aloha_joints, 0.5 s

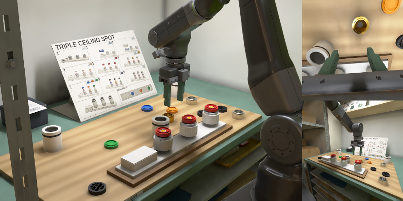R joints 3 34 88 0 58 -8, 533 -89 114, -1 0 -100, 9 -100 0, 59. Torso joints 469. Base. Camera -293 792 574, 68 -64 -36, -68 -73 1
[0.049, 0.595, 1.542, 0.000, 1.009, -0.144, 0.54, 0.469, 0.000, 0.000, 0.000]

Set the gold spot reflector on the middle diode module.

[0.084, 0.737, 1.419, -0.003, 0.983, -0.178, 0.54, 0.469, 0.000, 0.000, 0.000]
